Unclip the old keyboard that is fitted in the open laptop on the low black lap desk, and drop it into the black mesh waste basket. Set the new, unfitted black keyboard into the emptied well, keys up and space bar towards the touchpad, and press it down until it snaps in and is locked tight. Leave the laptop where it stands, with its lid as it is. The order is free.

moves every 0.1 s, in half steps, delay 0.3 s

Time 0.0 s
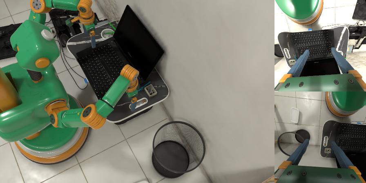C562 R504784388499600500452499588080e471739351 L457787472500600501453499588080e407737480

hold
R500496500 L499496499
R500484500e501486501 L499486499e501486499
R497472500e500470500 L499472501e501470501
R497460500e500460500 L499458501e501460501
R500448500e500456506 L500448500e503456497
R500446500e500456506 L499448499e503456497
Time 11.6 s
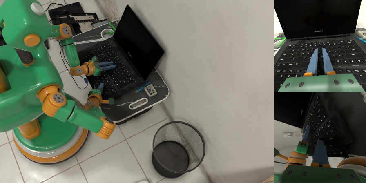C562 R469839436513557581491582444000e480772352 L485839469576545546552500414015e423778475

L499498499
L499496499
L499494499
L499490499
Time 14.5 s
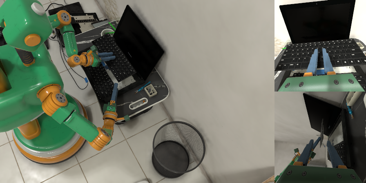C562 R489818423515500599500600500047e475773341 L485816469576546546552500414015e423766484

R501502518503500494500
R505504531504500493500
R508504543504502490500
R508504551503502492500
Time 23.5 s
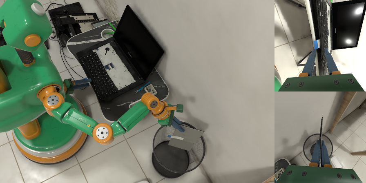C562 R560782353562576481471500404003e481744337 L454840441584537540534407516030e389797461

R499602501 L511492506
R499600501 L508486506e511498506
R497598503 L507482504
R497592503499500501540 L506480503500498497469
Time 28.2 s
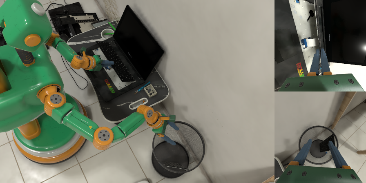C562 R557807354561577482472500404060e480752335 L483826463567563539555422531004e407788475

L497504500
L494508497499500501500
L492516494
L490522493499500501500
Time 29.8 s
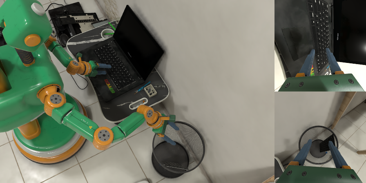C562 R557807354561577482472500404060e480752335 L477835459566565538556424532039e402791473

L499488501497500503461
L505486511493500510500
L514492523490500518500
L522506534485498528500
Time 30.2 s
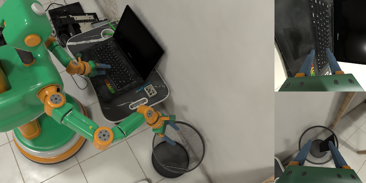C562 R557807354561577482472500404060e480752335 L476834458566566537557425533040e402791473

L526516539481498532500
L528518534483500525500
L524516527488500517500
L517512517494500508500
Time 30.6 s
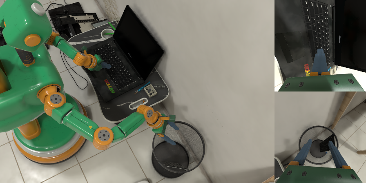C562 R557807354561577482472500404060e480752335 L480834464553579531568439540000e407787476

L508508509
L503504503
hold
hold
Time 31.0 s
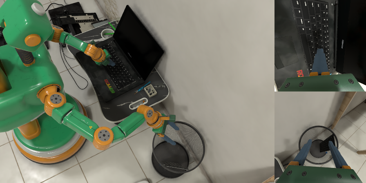C562 R557807354561577482472500404060e480752335 L485838469543587525575450544000e413784477

hold
hold
L500498500
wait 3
L499502499
L499506499
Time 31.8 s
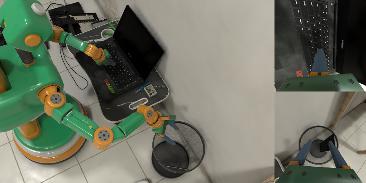C562 R557807354561577482472500404060e480752335 L485838470544586525575450544000e413784477

L500510500
L499512501
L497514500
L497518500
L497520500
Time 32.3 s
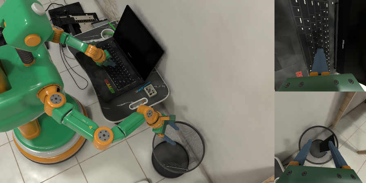C562 R557807354561577482472500404060e480752335 L485839470544586525574449544000e413784476

L497524500
L497526500
hold
L497526500
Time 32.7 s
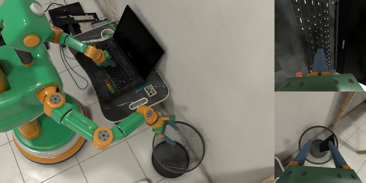C562 R557806354562577482472500404060e480752335 L485840470545586526574448543000e413784476

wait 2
L497524500
L497522500
L497518500e504496501
L497514500
L497510500
L497506500
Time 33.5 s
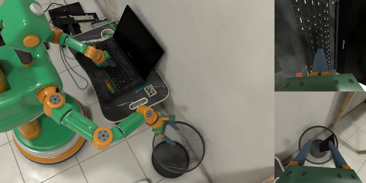C562 R557806354562577482472500404060e480752335 L485840470545585526574448543000e413784476

L497502500
L497498500
L497494500
R499498499 L497492500
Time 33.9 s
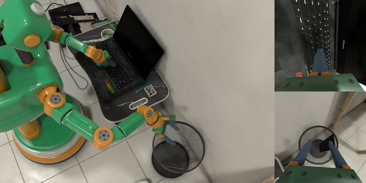C562 R557807354561577482472500404060e480752335 L485840470544586525574449543000e414783477

hold
hold
hold
L497490500
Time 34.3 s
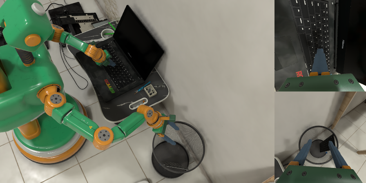C562 R557807354561577482472500404060e480752335 L485838470544586525574450544000e414783477

L494478497
L490462496
L486448494500500500540
R499498501 L480438488500500500540
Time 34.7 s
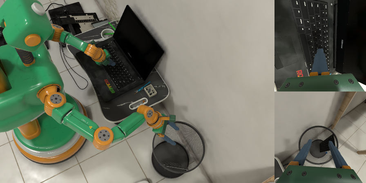C562 R557807354561577482472500404060e480752335 L485837470544586525574450544000e414783478

L475436485501500501540
L471442484501500501540
L471450484499500501540
L478464488
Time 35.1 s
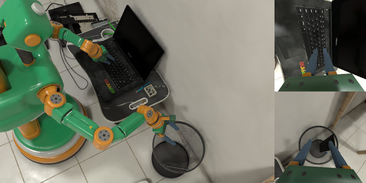C562 R557807354561577482472500404060e480752335 L481825467544586525574449544030e413781480

L485478493
L492490497501500501500
hold
hold
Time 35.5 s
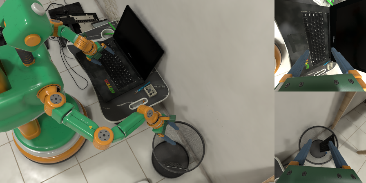C562 R557807354561577482472500404060e480752335 L476815464544586525574450544080e414779482

hold
hold
hold
hold
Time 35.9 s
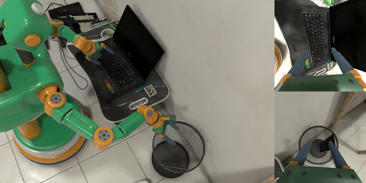C562 R557807354561577482472500404060e480752335 L475814464543586525575450544080e414778482

hold
hold
hold
hold
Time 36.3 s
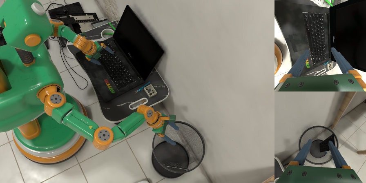C562 R557807354561577482472500404060e480752335 L475814464543587525575450544080e414778482

hold
hold
hold
hold
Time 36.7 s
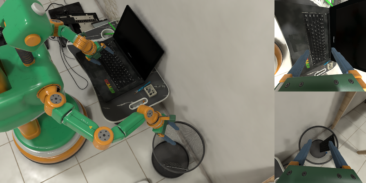C562 R557807354561577482472500404060e480752335 L475814464543587525575450544080e414778482

done
